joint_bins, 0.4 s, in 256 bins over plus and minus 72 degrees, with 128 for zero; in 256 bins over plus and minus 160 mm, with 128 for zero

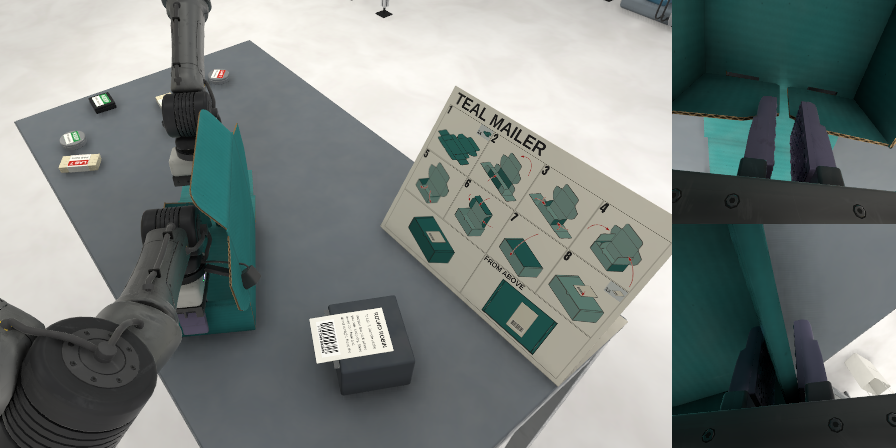R joints 60 26 -109 106 52 -83 91, 351 -108 44, 1 -22 -98, 2 -98 22, 18. L joints 69 39 -116 116 54 -55 2, 357 135 79, 1 -16 -99, -100 -4 -1, 15. Torso joints 571. Base. Camera 535 -574 751, 6 68 -73, 100 -9 0

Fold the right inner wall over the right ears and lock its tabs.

126 127 127 124 126 131 127 41 128 128 128 128 128 128 128 40 128 128 128 128
